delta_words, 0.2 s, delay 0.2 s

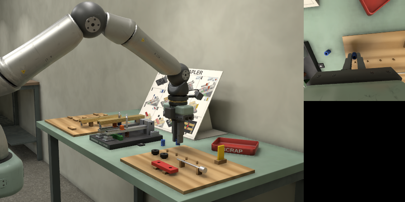R 89 323 1202, 0 100 0, 57 0 -82, 15. Base. Camera 373, 0 16 99, 100 0 0

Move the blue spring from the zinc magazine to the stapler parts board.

R left 1 down 16 tipaway 0 close 15
